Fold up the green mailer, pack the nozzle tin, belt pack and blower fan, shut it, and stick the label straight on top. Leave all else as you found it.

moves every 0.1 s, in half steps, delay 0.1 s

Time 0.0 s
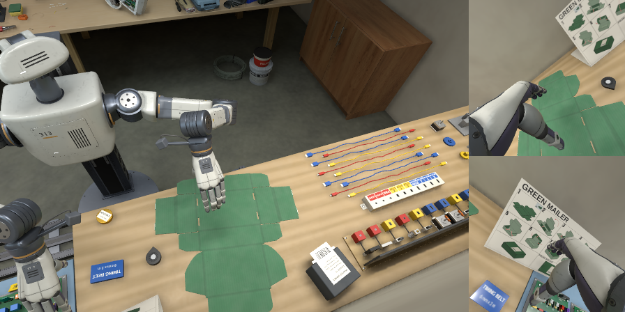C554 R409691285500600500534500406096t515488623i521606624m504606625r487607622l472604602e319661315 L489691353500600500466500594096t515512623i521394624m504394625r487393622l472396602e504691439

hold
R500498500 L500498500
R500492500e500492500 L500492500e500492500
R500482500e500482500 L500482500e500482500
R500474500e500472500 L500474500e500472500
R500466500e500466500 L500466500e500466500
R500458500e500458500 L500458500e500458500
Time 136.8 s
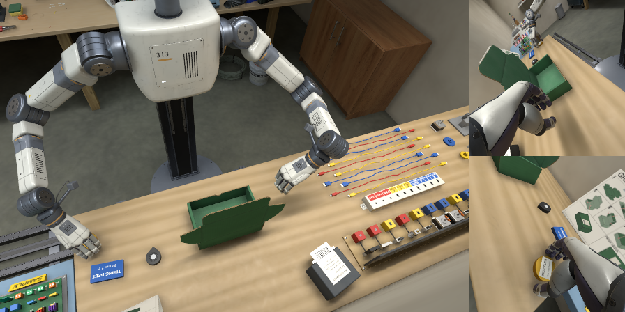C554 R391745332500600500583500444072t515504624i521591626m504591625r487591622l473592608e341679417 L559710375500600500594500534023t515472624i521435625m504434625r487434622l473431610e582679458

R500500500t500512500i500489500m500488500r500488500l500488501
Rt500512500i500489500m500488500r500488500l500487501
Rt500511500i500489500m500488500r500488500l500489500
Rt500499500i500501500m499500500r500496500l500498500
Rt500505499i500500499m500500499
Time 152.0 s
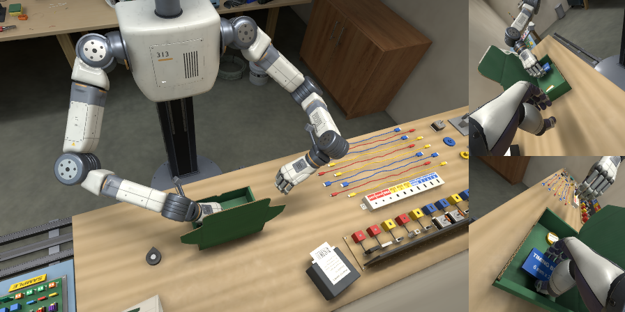C554 R494738349500600501595500530050t515513624i521578626m504577625r487577622l472574609e395682365 L559710375500600500594500534023t515472624i521435625m504434625r487434622l473431610e582679458

R500532500t500504500i500498500m500498500r500499500
Rt500499500i500501500m500501500r500501500l500501500
Rt500497500i500504500m500503500r500504500l500504500
Rt500495500i500505500m500505500r500506500l500506500
Rt500492500i500509500m500511500r500511500l500515500
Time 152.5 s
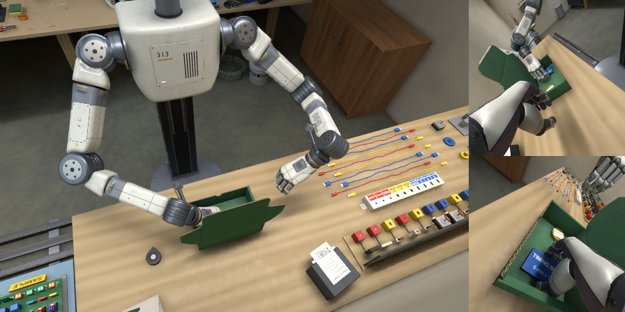C554 R494744349500600500595500530055t516510624i521581625m504579626r487579622l473576609e397685368 L559710375500600500594500534023t515472624i521435625m504434625r487434622l473431610e582679458

Rt500494500i500507500m500508500r500508500
Rt500497500i500504500
R499496498
R498470501
R498438501
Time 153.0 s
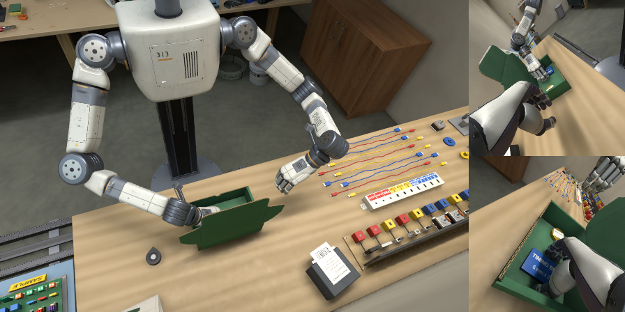C554 R494744349500600500595500530069t515504624i521588626m504588626r487588622l472590609e396685367 L559710375500600500594500534023t515472624i521435625m504434625r487434622l473431610e582679458

R499406503t500501500
R492398503500502500500t499500500i500501500m500501500r501502500l500502499
R461424491500514500500
R427458478500526500500
R403482467500534500500
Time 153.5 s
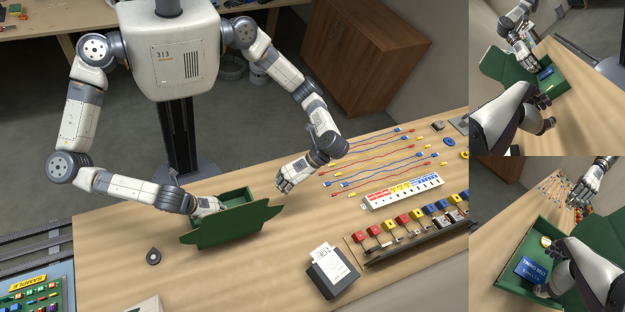C554 R487724348500600500598500522069t515504624i521589626m504589626r488590622l473589609e386678365 L560710375499600500594500534023t515472624i521435625m504434625r487434622l473431610e582679458

R399484464502536499500l499503499
R401484463502538499500e406468527
R403488462501538502500
R409496458501536502500
R417506451500536500500
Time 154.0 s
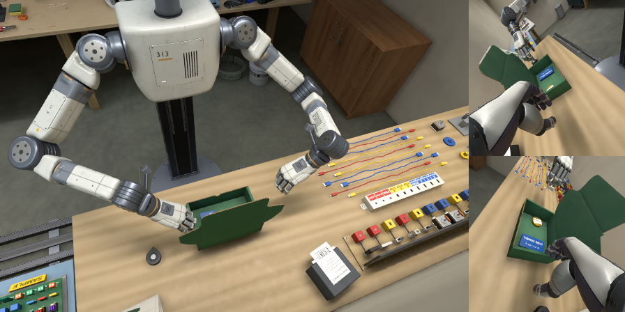C554 R463720339500600500600500490070t515504624i521589626m504589626r488590622l473590609e364671371 L559710375499600500594500534023t515472624i521435625m504434625r487434622l473431610e582679458

R428518439500538500500
R439532430500538500500
R454542423500536500500
R462546425501534502500
R477532448498522501500
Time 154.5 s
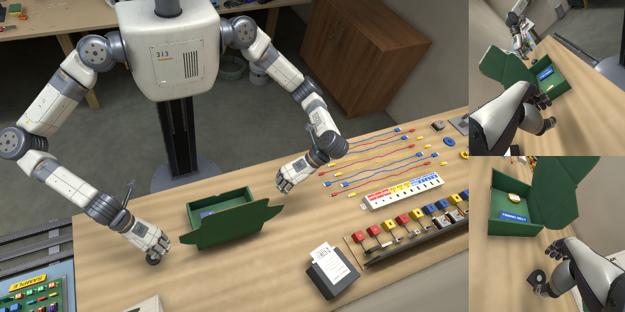C554 R450727324501600501593499463070t515504624i521589626m504589626r488590622l473590609e358670375 L559710375500600500594500534023t515472624i521435625m504434625r487434622l473431610e582679458

hold
R499502498
hold
hold
R500540500t500503500i500499500m500499500r500498500l499500500
